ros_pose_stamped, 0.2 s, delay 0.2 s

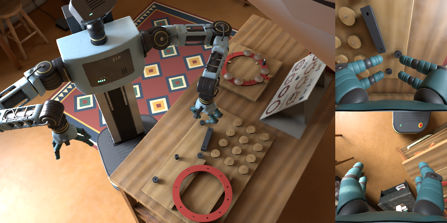R 356 -240 215, 0 0 -100, 0 100 0, 112, tips 19 -66 131, 19 66 131, -19 66 131, -19 -66 131. L 384 315 86, 0 0 -100, -86 -50 0, 28, tips 18 22 109, 19 -22 109, -19 -21 109, -19 22 109. Base. Camera 1077 -72 1248, -56 17 -81, 39 92 -7
right_pose: {position: {x: 0.3560, y: -0.2402, z: 0.2151}, orientation: {x: 0.000, y: -1.000, z: 0.001, w: 0.000}}
right_gripper: {position: 0.1117}
right_thumb: {thumb_x: 0.0186, thumb_y: -0.0659, thumb_z: 0.1311}
right_index: {index_x: 0.0186, index_y: 0.0657, index_z: 0.1312}
right_middle: {middle_x: -0.0186, middle_y: 0.0657, middle_z: 0.1312}
right_ring: {ring_x: -0.0186, ring_y: -0.0657, ring_z: 0.1312}
left_pose: {position: {x: 0.3840, y: 0.3154, z: 0.0856}, orientation: {x: -0.867, y: 0.498, z: -0.002, w: 0.001}}
left_gripper: {position: 0.0279}
left_thumb: {thumb_x: 0.0185, thumb_y: 0.0218, thumb_z: 0.1089}
left_index: {index_x: 0.0186, index_y: -0.0223, index_z: 0.1089}
left_middle: {middle_x: -0.0186, middle_y: -0.0215, middle_z: 0.1089}
left_ring: {ring_x: -0.0186, ring_y: 0.0217, ring_z: 0.1088}
base: {forward: 0.0000, left: 0.0000, turn_left: 0.000}

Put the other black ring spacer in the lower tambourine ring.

right_pose: {position: {x: 0.3561, y: -0.2406, z: 0.2148}, orientation: {x: 0.000, y: -1.000, z: 0.001, w: 0.001}}
right_thumb: {thumb_x: 0.0186, thumb_y: -0.0658, thumb_z: 0.1312}
left_pose: {position: {x: 0.4338, y: 0.2040, z: 0.0821}, orientation: {x: -0.878, y: 0.478, z: -0.004, w: 0.001}}
left_gripper: {position: 0.0281}
left_index: {index_x: 0.0186, index_y: -0.0223, index_z: 0.1088}
left_middle: {middle_x: -0.0186, middle_y: -0.0211, middle_z: 0.1084}
left_ring: {ring_x: -0.0186, ring_y: 0.0220, ring_z: 0.1089}
